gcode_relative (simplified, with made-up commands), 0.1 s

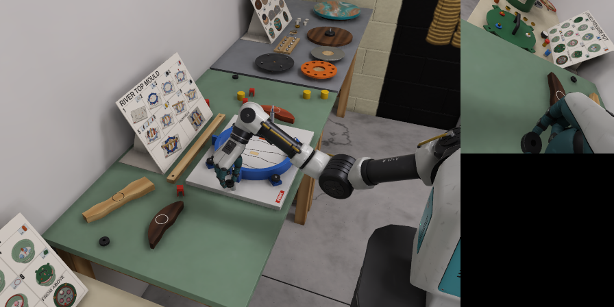R 590 -242 101, 1 0 -100, 41 91 1, 12, tips 16 27 124, 15 65 125, 7 44 67, -9 40 59, -21 40 54. Base. Camera 203 648 970, 31 -72 -61, -92 -39 -1

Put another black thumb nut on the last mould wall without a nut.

G91 G1 X-4.8 Y-17.9 Z11.3 A-0.1 B0.0 C-4.8 S0.0
M100 (thumb) -0.9 -1.0 -0.1
M100 (middle) 0.0 0.1 -1.8
M100 (ring) -0.9 0.9 -0.6
M100 (little) -0.3 0.8 -1.1
